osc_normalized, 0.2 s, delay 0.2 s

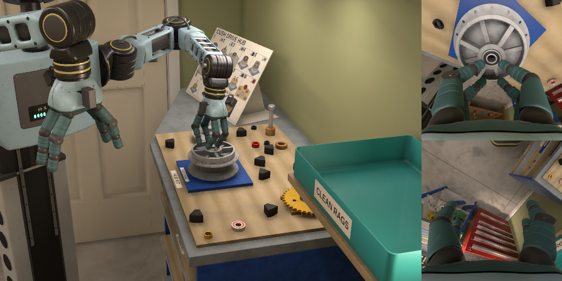R 560 -191 372, 0 0 -100, 0 100 0, 112, tips 19 -66 131, 19 66 131, -19 66 131, -19 -66 131. L 302 370 124, 0 -16 -99, 100 -1 0, 20, tips 19 18 131, 19 -18 131, -19 -18 131, -19 18 131. Base. Camera 1347 -639 785, -65 64 -41, 70 72 0

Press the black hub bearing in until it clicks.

[0.000, 0.000, 0.000, 0.000, 0.000, 0.000, -1.00, 0.000, 0.000, 0.000, 0.000, 0.000, 0.000, 0.000, 0.000, 0.000, 0.000, 0.000, 0.000, 0.001, 0.000, -0.007, 0.000, 0.000, 0.000, 0.81, 0.000, 0.000, 0.000, 0.000, -0.003, 0.006, 0.000, -0.006, 0.006, 0.000, 0.003, 0.006, 0.000, 0.000, 0.000]
